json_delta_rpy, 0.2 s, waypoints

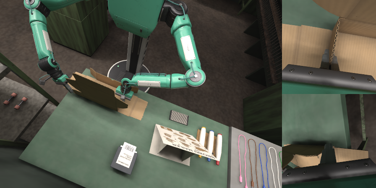R 628 -214 35, 21 56 -80, 0 -82 -57, 0. L 556 129 18, 38 -1 -93, -2 -100 0, 2. Base. Camera 866 255 864, -46 -3 -89, -35 92 15

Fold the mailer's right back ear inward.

{"right": {"position": {"x": -19.4, "y": 24.1, "z": -2.1}, "rotation": {"roll": -0.2, "pitch": -0.1, "yaw": -0.1}}, "left": {"position": {"x": 1.9, "y": 1.6, "z": -13.6}, "rotation": {"roll": 0.0, "pitch": 2.1, "yaw": 0.3}, "grip": 0.00}, "base": {"forward": 0.0, "left": -0.1, "turn_left": -0.1}}
